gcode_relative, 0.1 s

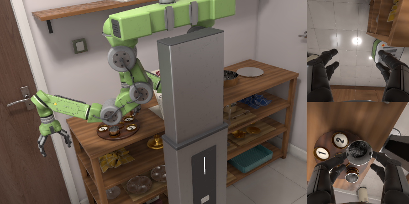R 383 73 118, -1 0 -100, -93 -38 2, 50, tips 18 -30 146, 18 36 148, -18 41 147, -18 -41 147. L 278 525 121, 0 0 -100, 1 -100 0, 99, tips 18 58 147, 18 -58 147, -18 -58 146, -18 58 146. Base. Camera -967 644 883, 79 -42 -45, -51 -85 -9

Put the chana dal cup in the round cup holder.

T1 G91 G1 X18.5 Y13.8 Z0.0 A-0.1 B-0.2 C-0.9 S35.2
T2 G91 G1 X0.0 Y0.0 Z0.0 A0.0 B0.0 C0.0 S99.7
